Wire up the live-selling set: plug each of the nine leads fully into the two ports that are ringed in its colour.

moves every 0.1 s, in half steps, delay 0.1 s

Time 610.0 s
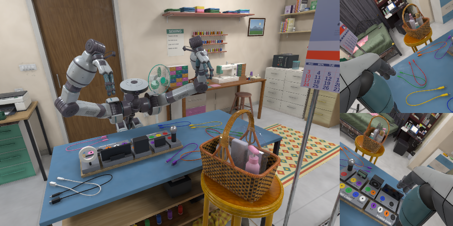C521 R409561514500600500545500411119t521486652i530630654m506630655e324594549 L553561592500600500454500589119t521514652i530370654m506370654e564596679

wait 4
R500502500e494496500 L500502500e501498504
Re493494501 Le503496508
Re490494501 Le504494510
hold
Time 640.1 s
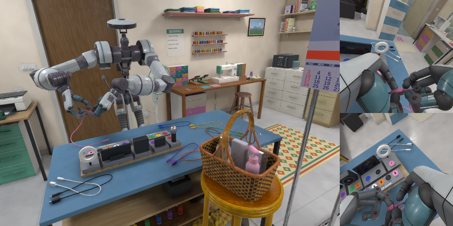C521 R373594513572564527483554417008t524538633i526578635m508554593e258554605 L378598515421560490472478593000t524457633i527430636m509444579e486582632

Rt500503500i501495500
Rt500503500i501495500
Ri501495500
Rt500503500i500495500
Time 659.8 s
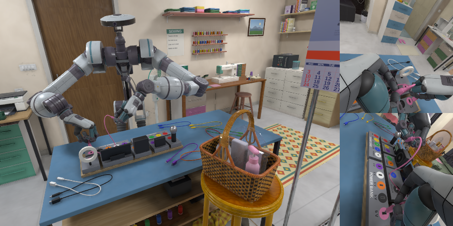C521 R385622470504599489599495487000t524546633i527567636m509554584e279586555 L420597487421560493475478594000t524455633i527431636m509444579e545579587

R501514499
R500512500499502499500
R500508500 L500500500
hold
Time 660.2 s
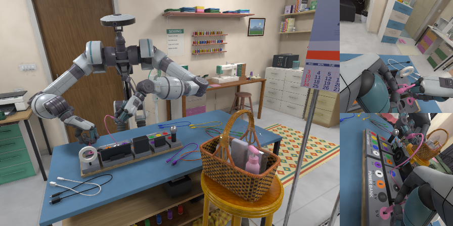C521 R386624470505599488599493485000t524546633i527567636m509554584e278587556 L420597487421560493475478594000t524455633i527431636m509444579e545580587

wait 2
R500502500
R499506499
R499510499
R500510497
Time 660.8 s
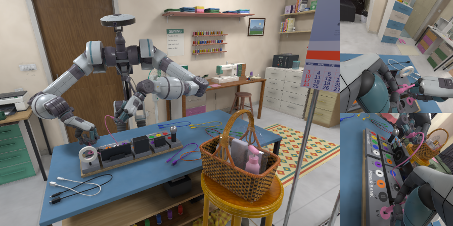C521 R386625470505599488599493485000t524546633i527567636m509554584e278588556 L420598487421560493475478594000t524455633i527431636m509444579e545580587

R501508499
R500508500 Lt501496499i502507495
hold
R500504500
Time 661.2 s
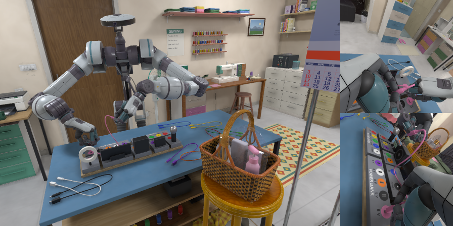C521 R386627470505599488599493485000t524546633i527567636m509554584e279588556 L420597487421560493475478594000t524455633i527431636m509444579e545580587

Rt500505498i501495497m500500499
hold
Rt500506497i501494497m500501497
R500506500
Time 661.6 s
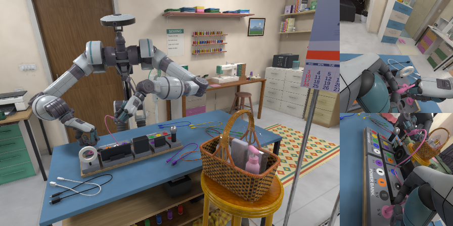C521 R386627470505599488599493485000t524546633i527567636m509555583e279589556 L420598487421560493475478594000t525456634i528432635m509444579e545580587

R500510500t501507497i502493496m500501497
R500516500
R500520500
R500522500
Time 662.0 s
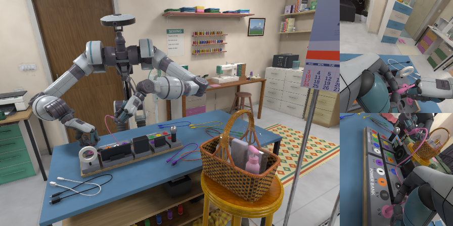C521 R386628470505599488599493485000t524546633i529567636m509556580e279589557 L420597487421560493475478594000t525456634i528432635m509444579e545579587

R499522499m500500498
R499526499
R499526499
R500524500
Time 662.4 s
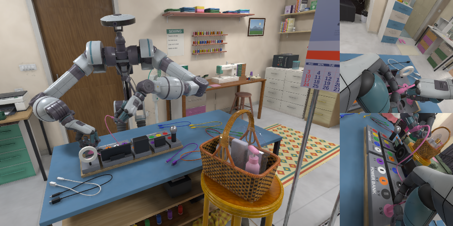C521 R386630470505599488599493485000t523545633i529567635m509556578e279590557 L420597487421560493475478594000t525456634i528432635m509444579e545580587

hold
R500520500
R500514500
R500506500
